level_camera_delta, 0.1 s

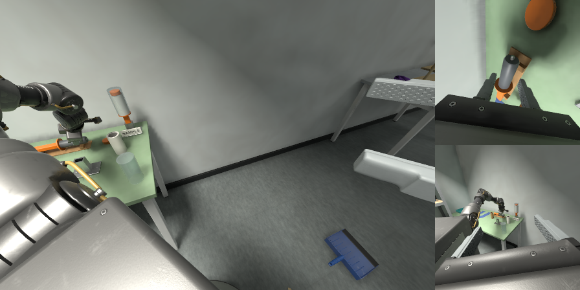R 157 84 130, -82 7 57, 56 -17 81, 110. L -655 461 572, -59 75 31, 31 56 -77, 47. Camera 536, 0 66 75, 100 0 0

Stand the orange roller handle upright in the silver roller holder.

R500500500 L490513505500500500500
